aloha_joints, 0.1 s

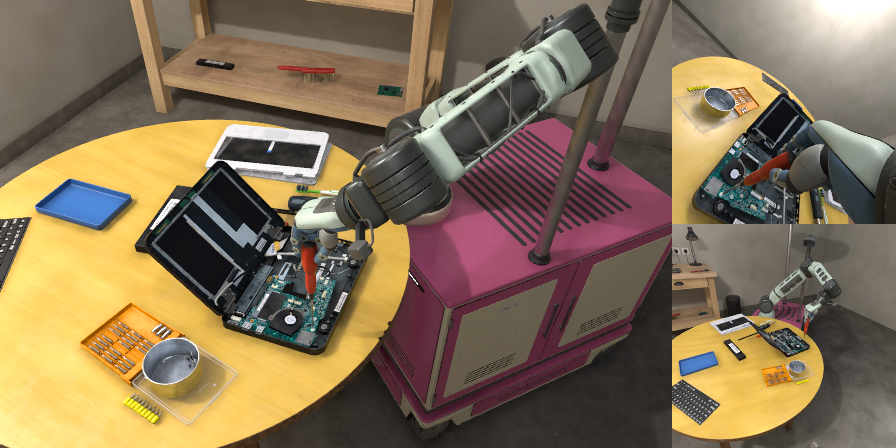R joints 78 -43 100 92 0 73 77, 696 314 950, 1 -13 -99, 63 -77 10, 3, tips 14 33 104, 16 62 108, 4 35 55, -8 32 49, -18 32 45. Camera 917 862 1523, -32 -68 -66, -91 42 0
[1.359, -0.755, 1.742, 1.604, -0.007, 1.273, 1.349, 0.04, 0.014, 0.033, 0.104, 0.016, 0.062, 0.108, 0.004, 0.035, 0.055, -0.008, 0.032, 0.049, -0.018, 0.032, 0.045]

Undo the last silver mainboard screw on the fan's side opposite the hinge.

[1.357, -0.757, 1.742, 1.612, -0.005, 1.266, 1.350, 0.00, 0.015, 0.045, 0.099, 0.016, 0.050, 0.106, 0.004, 0.035, 0.055, -0.008, 0.032, 0.050, -0.017, 0.032, 0.045]
